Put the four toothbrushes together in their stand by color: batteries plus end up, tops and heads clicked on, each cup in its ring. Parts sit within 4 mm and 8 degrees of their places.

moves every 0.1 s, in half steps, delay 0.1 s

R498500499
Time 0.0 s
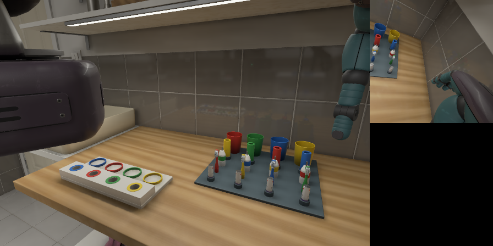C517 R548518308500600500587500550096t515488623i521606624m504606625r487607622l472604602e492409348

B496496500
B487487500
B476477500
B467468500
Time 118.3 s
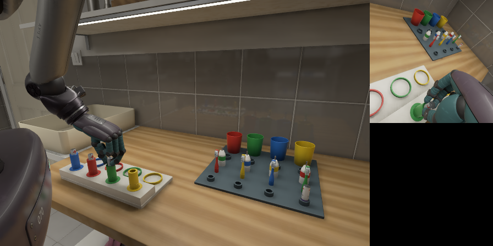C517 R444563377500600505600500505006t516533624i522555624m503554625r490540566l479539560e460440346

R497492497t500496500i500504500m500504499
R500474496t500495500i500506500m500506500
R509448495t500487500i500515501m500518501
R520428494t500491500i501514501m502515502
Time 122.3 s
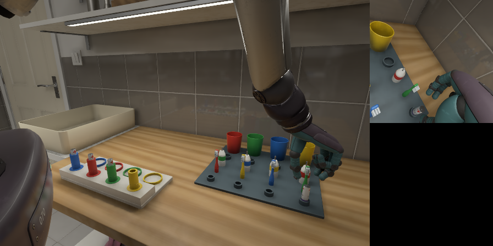C517 R566567358500600500600500504037t515520624i523572626m506573625r490540566l479539560e505448307

R499552497
R499532497
hold
hold
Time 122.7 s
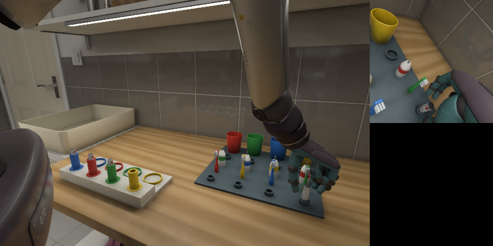C517 R566574357500600500600500504037t515520624i523572626m506573625r490540566l479539560e507452309

R498500499
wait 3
Rt501508500i498493500m498493500
Rt502515500i498489501m498487501
Ri498489500m498486500
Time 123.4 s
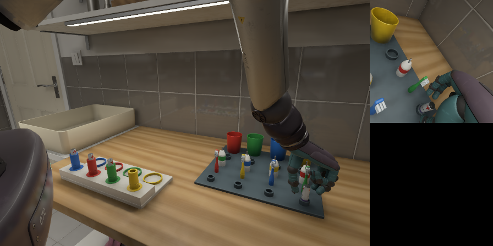C517 R566574358500600500600500504030t515524625i522569626m505569625r490540566l479539560e507452309

Ri499489499m500489499
Rt500503500m500494499
hold
Ri500497500m500497500
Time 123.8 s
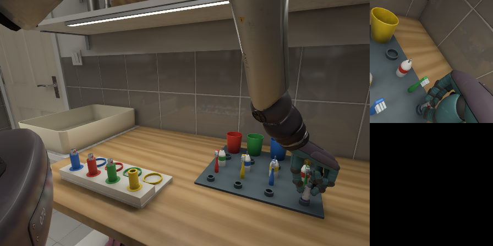C517 R566574358500600500600500504008t517533625i521557626m504557625r490540566l479539560e507452309

Rt499504499i500496500m500496500
Rt499505498i500495499m501496499
Rt499507497
Rt499508497i499496498m501497497
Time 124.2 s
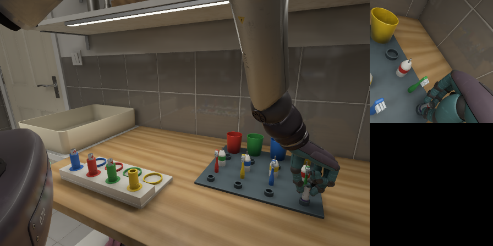C517 R566574358500600500600500504006t516533625i521555626m504555626r490540566l479539560e507452309

Rt499510497i499498498m500498497
hold
hold
R499484497
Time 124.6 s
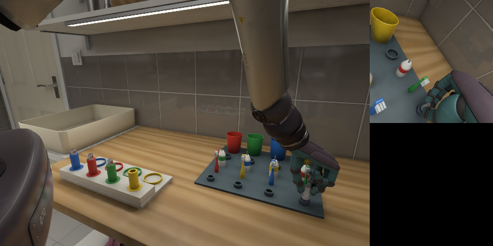C517 R566574358500600500600500504006t516535624i521556625m504557625r490540566l479539560e507452309

R498468499
R492446499
R480428500
R455414502
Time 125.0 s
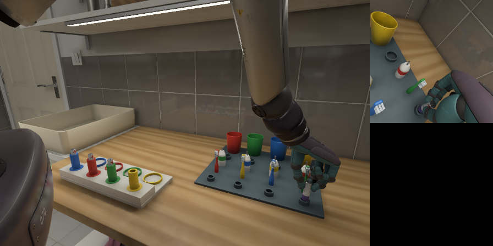C517 R565568358500600500600500504006t516535624i521556625m504557625r490540566l479539560e505447307

R428408505
R403412508
R384422510
R371438511
